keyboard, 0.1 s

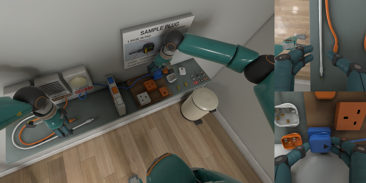R 135 570 445, -9 98 16, -89 0 -46, 43, tips 0 -30 145, 12 30 146, -12 30 146. L -269 582 141, 4 100 -8, -41 9 91, 30, tips 0 24 146, 12 -23 147, -12 -23 147. Base. Camera 633, 4 88 48, 100 -5 0

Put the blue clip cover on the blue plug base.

R> x1 thumb 0 -5 1 index 0 4 1 middle 0 4 1
